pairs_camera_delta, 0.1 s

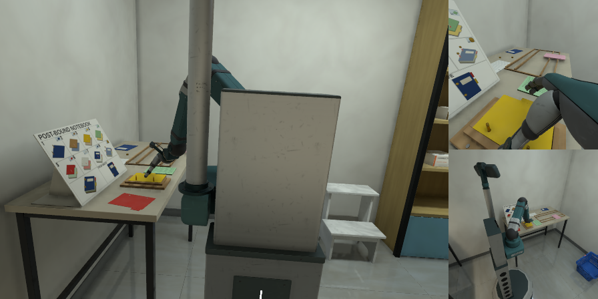R -350 97 1241, -68 72 18, -5 -29 96, 96, tips 15 -19 120, 21 112 120, 4 113 121. Base. Camera 477, 6 -97 -25

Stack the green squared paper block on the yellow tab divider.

position x=+2 y=-15 z=+24 rotation rx=+0.2 ry=+1.6 rz=-0.1 thumb thumb_x=+0 thumb_y=-1 thumb_z=+0 index index_x=+0 index_y=-1 index_z=+1 middle middle_x=+0 middle_y=+0 middle_z=+0 | base forward=+0 left=+0 turn_left=+0.0
